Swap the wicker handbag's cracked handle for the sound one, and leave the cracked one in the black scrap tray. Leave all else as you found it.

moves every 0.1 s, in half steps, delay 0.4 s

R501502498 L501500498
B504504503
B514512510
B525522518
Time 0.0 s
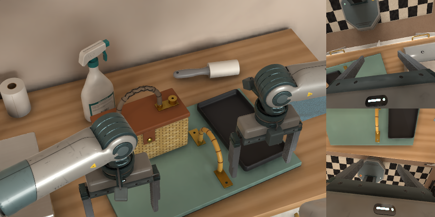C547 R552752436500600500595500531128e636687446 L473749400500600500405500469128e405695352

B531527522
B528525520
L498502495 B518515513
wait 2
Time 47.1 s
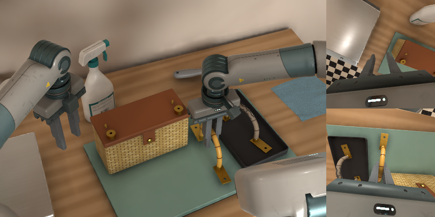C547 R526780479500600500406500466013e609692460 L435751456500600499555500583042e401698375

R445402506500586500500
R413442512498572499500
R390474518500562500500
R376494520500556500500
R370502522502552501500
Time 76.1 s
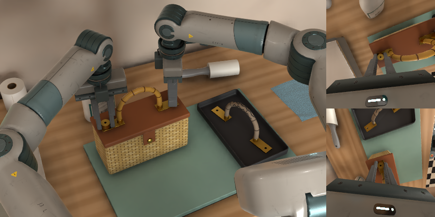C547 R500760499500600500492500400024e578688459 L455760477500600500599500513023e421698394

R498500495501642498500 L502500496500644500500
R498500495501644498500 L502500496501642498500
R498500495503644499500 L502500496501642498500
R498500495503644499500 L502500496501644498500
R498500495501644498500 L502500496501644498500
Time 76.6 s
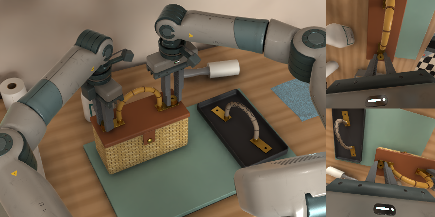C547 R500760499500600500409500459024e579687459 L455760477500600500559500419023e421698394

R498500495500642500500 L502500496501644498500
R498500495500642500500 L502500496501642498500
R498502495500642500500e461510493 L502500496501642498500
R498502495500644500500 L502500496501642498500
R498500495500614500500 L502500496501614498500
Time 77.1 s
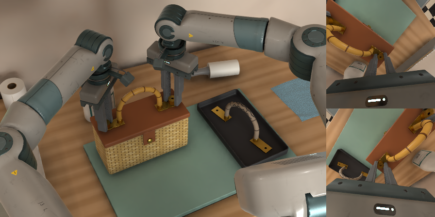C547 R500760499500600500421500561024e578685459 L455760477500600500457500410023e421697394

R498500495500568500500 L500500496501568498500
hold
hold
hold
hold
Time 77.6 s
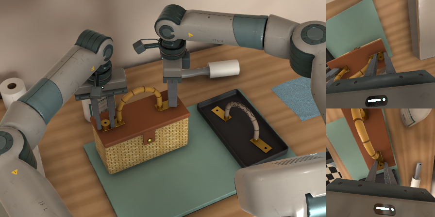C547 R500760499500600500506500600024e578683459 L455760477500600500401500485023e421697394

R498500495500452500510 L502500496501454498510
R498500495500406500508 L502500496501406498509
R500502496500370500500 L500500496501370498500
R502502496500360500500 L500502496500360500500
R500502496500358500500 L500502496500358500500
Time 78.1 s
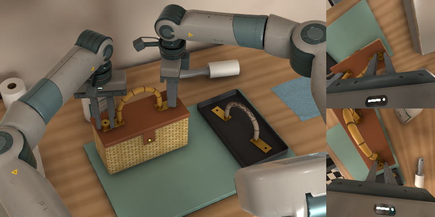C547 R500760499500600500511500599024e578682458 L455760477500600500401500490023e421697394

R500500496500358500500 L500502496500358500500
R500500496500358500500 L500500496500356500500
R500500496500356500500 L500500496501356498500
R500500496500356500500 L500500496501356498500
R500500496500356500500 L500500496501358498500
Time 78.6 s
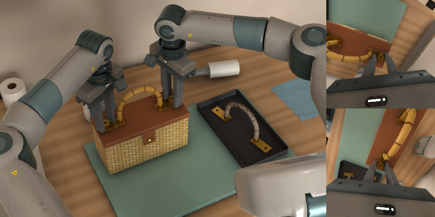C547 R500760499500600500425500567032e578685459 L455760477500600500450500413032e420697394

R498500495502358501500 L500500496500358500500
R499502493500358500500 L500500496500358500500
R498500495500358500500 L500500496500356500500
R500500496500356500500 L500500496501356498500
R498500495500356500500 L500502496501356498500
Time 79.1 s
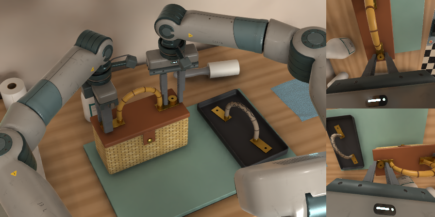C547 R500760499500600499406500466032e578687459 L455760477500600500552500415032e420698394

R500500496500356500500 L500502496500358500500
R498500495500358500500 L500500496498358499500
R500500496500358500500 L502500496498356499500
R500500496500358500500 L500500496500356500500
R500500496500356500500 L501502494500356500500
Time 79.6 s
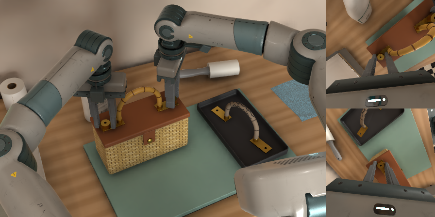C547 R500760499500600500484500401032e578689459 L455760477500600500600500505032e420698394

R498500495500356500500e462514494 L500500496500358500500
R498500495500356500500 L500502496500358500500
R500498496500358500500 L502500496500358500500
R500500496500358500500 L502502496500356500500e537520525
R500500496501364498468 L500500496500362500500
